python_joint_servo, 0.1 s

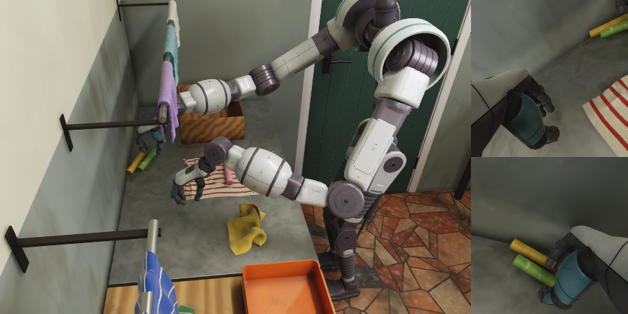R joints 58 11 -44 59 9 -72 55, 899 -110 876, 0 0 -100, 93 -38 0, 44, tips 21 26 153, 30 90 154, 6 91 154. L joints 34 28 -28 95 20 -74 28, 735 218 877, -1 0 -100, -100 -1 1, 29, tips 21 -33 153, 30 -83 154, 6 -83 154. Torso joints 566. Base. Camera 666 1351 1913, -7 -79 -60, -100 10 -1
right.servo_j([1.006, 0.195, -0.769, 1.023, 0.162, -1.249, 0.957])
right.gripper.move(0.044)
right.move_thumb(0.021, 0.026, 0.153)
right.move_index(0.030, 0.090, 0.154)
right.move_middle(0.006, 0.091, 0.154)
left.servo_j([0.598, 0.483, -0.480, 1.653, 0.347, -1.289, 0.487])
left.gripper.move(0.029)
left.move_thumb(0.021, -0.033, 0.153)
left.move_index(0.030, -0.083, 0.154)
left.move_middle(0.006, -0.083, 0.154)
torso.move(0.566)
base.move(0.000, 0.000, 0.000)

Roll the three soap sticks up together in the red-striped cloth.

right.servo_j([1.018, 0.179, -0.768, 0.967, 0.154, -1.212, 0.959])
right.move_middle(0.006, 0.090, 0.154)
left.gripper.move(0.030)
left.move_thumb(0.022, -0.033, 0.153)
left.move_index(0.030, -0.084, 0.155)
